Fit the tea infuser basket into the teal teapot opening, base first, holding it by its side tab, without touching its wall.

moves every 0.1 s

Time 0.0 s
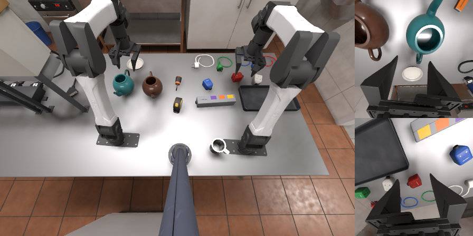C565 R584628368499600499400499507075 L437628378501600498400501506075

R500500500500500500494
R495498496
R488495490500499501494
R478491481499497502500
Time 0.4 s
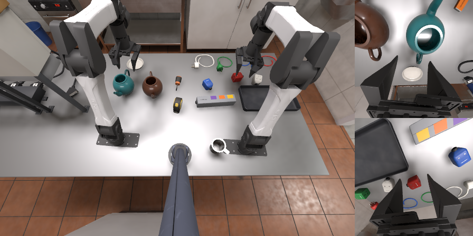C565 R582627366499600497400499506063 L437628378501600498400501506075

R467486474500494502494
R458484465500492503500
R453484456499490503494
R453486450497488503500
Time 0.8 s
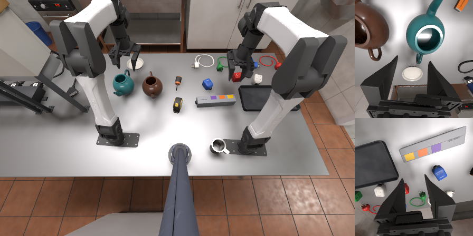C565 R566623354496600497400496495051 L437628378501600498400501506075

R454489445496487502494
R459493441495486502500
R464496436494485501500
R470500434494483500500
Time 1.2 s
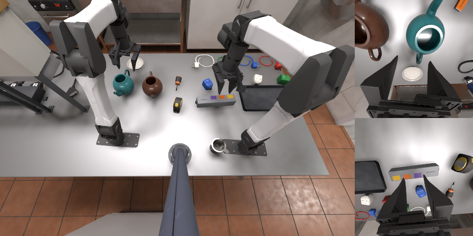C565 R551621333495599490403493476045 L437628378501600498400501506075

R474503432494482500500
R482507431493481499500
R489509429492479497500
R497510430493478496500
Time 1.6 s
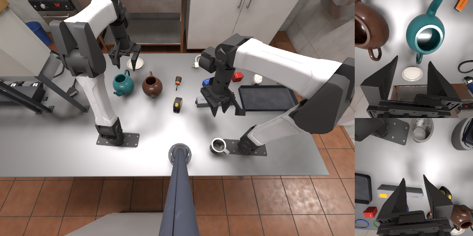C565 R544624309501598481413491451045 L437628378501600498400501506075

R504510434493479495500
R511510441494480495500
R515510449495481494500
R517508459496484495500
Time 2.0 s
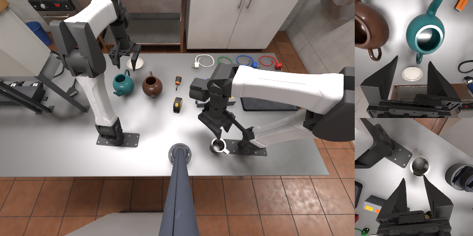C565 R547627288512596476428492431045 L437628378501600498400501506075

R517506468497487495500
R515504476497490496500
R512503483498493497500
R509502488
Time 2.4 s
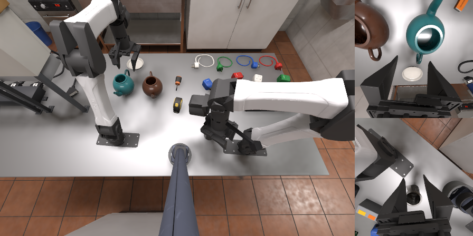C565 R551629281519595476437493422045 L437628378501600498400501506075

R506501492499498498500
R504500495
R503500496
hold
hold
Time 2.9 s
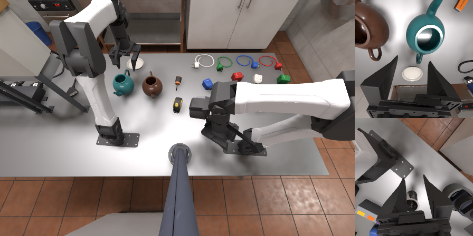C565 R552629280520595477438493422045 L437628378501600498400501506075

R502500499499501500500 L501499499500500500494
R496498508501505502500 L505492496501503500500
R489496520502509504500 L511484492502506500494
R483493537504517506500 L522477482503511500500
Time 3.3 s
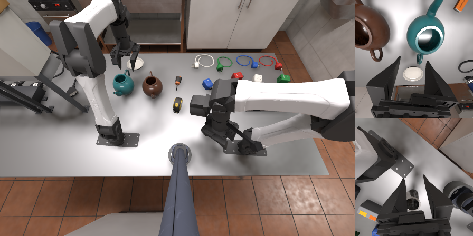C565 R551629283517596476434493425045 L438626377500600498400501509063

R482490550506523507500 L531475473503515499493
R489489561507527507500 L542478465504522499500
R497488567508528506500 L551484460504527498494
R508488570508527505500 L556490457504532498500
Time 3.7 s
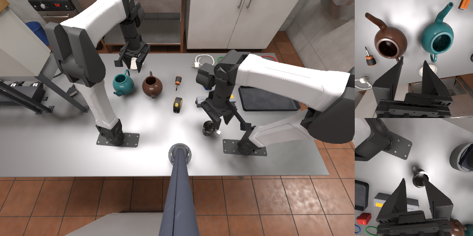C565 R546625303502598480414492450045 L453619366502600502406501534050

R517488569508526503500 L555495456504534497494
R527489566508525502500 L554498456505537496500
R534491564507524500500 L555499456505539495494
R541493558506521499500 L554499457504539495500
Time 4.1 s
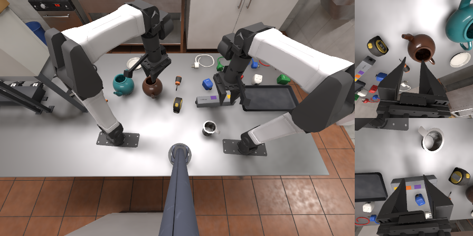C565 R555621326494599490402492480045 L474618351508600506430502572038

R547496555505520498500 L554499458503540494493
R552498549504518497500 L555499459502540494500
R556501545503517497500 L558499460502540494500
R559504540502515496500 L560500459501540493500
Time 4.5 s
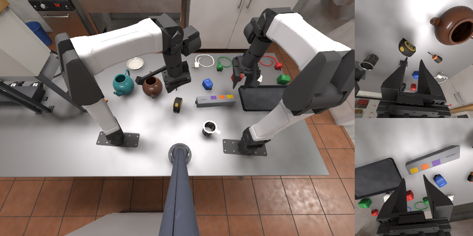C565 R573621345496600497400496504045 L494618335517599502474502597031

R557506534501513497500 L560501459500539493500
R551507528500510497500 L559501456499539494500
R542507522500508497500 L559502455498537495500
R530507515 L557506455497534496500
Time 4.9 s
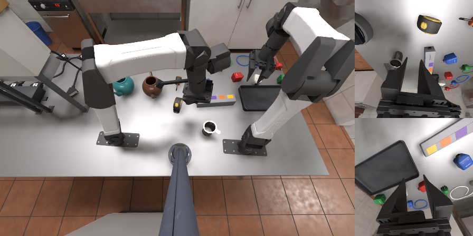C565 R591623354499600497402499518045 L515619321523597492521502598031

R520505510500503498500 L554511457497530497500
R511504507500501499500 L548516462498525497500
R506502505 L543520468498520497500
L534521475498515498500
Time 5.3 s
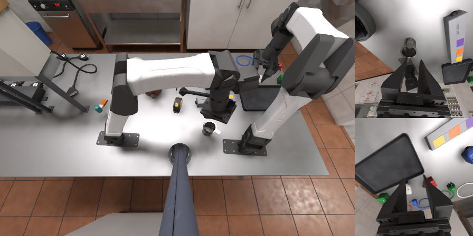C565 R595624356500600497402500521045 L533623307524596483551503586031

L526520481498510498500
L518515487499505499500
L513511492500502500500
L510508495
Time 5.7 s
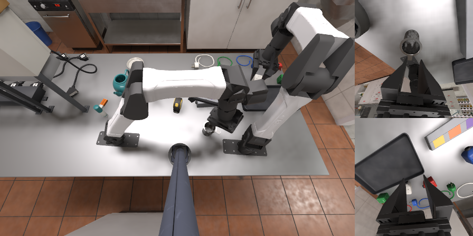C565 R595624356500600497402500521045 L540629302523595480558503581031

L507506496
hold
hold
hold
L505504492498498498500
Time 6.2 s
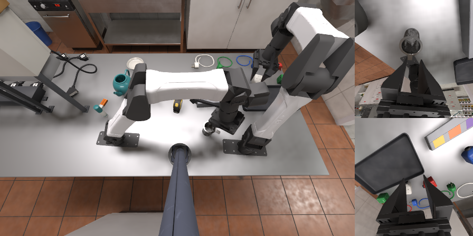C565 R595624356500600497402500521045 L540630302523595480559503581031

L507505485496497496500
L508511481494495495500
L508514482494495496500
L508517486495495497500
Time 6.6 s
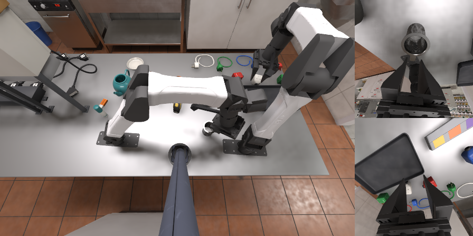C565 R595624356500600497402500521045 L543635297527593476554506584031

L506517490497497498500
L504514495
L502511497500500500500
L501508497
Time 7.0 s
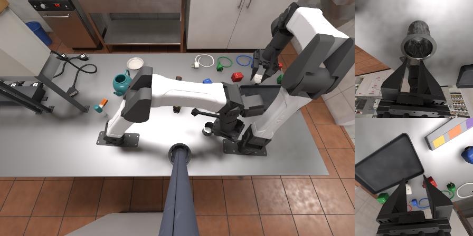C565 R595624356500600497402500521045 L545640295530592475552506585031

hold
hold
L499507499
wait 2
L499497501499500500500
L499490504499500498500
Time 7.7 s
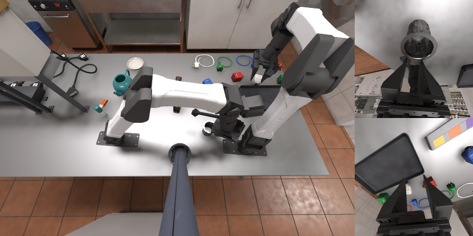C565 R595624356500600497402500521045 L546640295530592475552506585031

L499488502
L500489502499500498476
L500489502
hold
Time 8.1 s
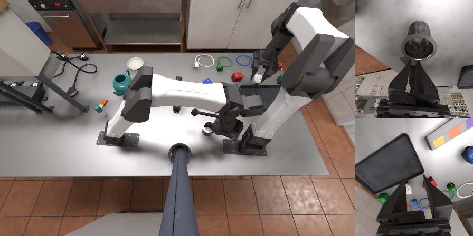C565 R595624356500600497402500521045 L545640296529592474552507585014

hold
hold
L501487501499501499500
L501483502499500500500
L502470503500496500500
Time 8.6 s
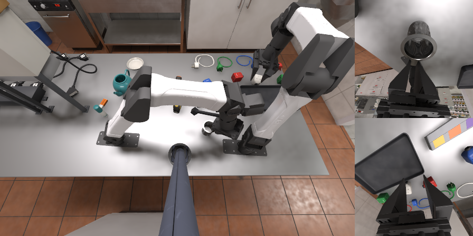C565 R595624356500600497402500521045 L544637296529592474552508585014

L501459506501492500500
L492443512501486500500
L481436518500481500500
L465446527499476500500
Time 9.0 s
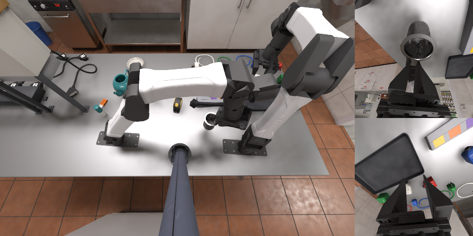C565 R595624356500600497402500521045 L543619299533592479539507592014

L452459535500472500500
L441472540500469499500
L437484540500468499500
L437494540500468499500
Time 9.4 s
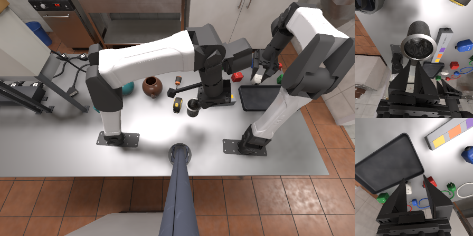C565 R595624356500600497402500521045 L523609313537592491503508600014

L438499540500468500500
L437501540500467501500
L436500540500466501500
L435500538500467500500
